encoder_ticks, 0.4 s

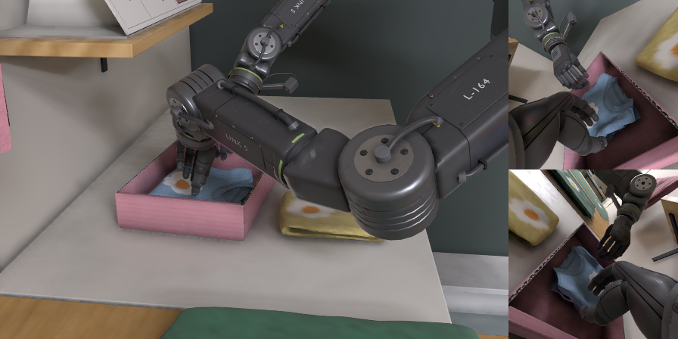R joints 103 19 -134 84 -31 15 115, 571 -7 66, 20 4 -98, 16 98 8, 26, tips 13 20 104, 18 59 105, 4 59 105, -11 59 102, -23 61 92. L joints 46 38 -45 89 78 -65 -53, 571 145 65, 23 -2 -97, -18 98 -6, 26, tips 13 -20 105, 18 -58 105, 3 -59 105, -11 -59 102, -23 -61 92. Torso joints 694. Base. Camera 264 964 429, 24 -90 -37, -97 -25 -1
3220,2263,526,3006,1700,2215,3352,26,13,20,104,18,59,105,4,59,105,-11,59,102,-23,61,92,2574,2484,1537,3058,2938,1307,1441,26,13,-20,105,18,-58,105,3,-59,105,-11,-59,102,-23,-61,92,694,0,0,2048

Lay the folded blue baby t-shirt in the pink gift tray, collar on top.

3240,2355,548,3136,1671,2117,3305,27,13,19,104,18,59,105,4,59,105,-10,58,102,-23,61,92,2510,2555,1589,3157,3004,1384,1404,26,13,-20,105,18,-58,105,3,-59,105,-11,-59,102,-23,-61,92,695,0,0,2048
